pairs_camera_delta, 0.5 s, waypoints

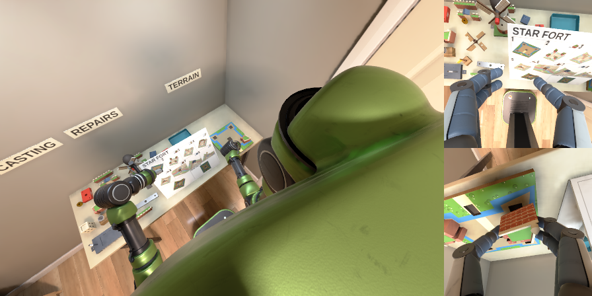R 49 7 1056, -23 12 97, -88 41 -26, 44, tips 0 -31 145, 12 31 146, -12 30 146. L -330 137 683, -26 15 95, 80 -53 30, 52, tips 0 35 146, 12 -33 147, -12 -34 147. Base. Camera 1809, 0 -49 -87

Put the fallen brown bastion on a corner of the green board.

R: position x=-3 y=+7 z=+14 rotation rx=-0.1 ry=+0.4 rz=-0.3 grip=-15 thumb thumb_x=+0 thumb_y=+18 thumb_z=-4 index index_x=+0 index_y=-15 index_z=-4 middle middle_x=+0 middle_y=-15 middle_z=-4 | L: position x=-1 y=+0 z=+1 grip=+1 thumb thumb_x=+0 thumb_y=+0 thumb_z=+0 index index_x=+0 index_y=+0 index_z=+0 middle middle_x=+0 middle_y=+0 middle_z=+0 | base forward=+0 left=+0 turn_left=+0.0
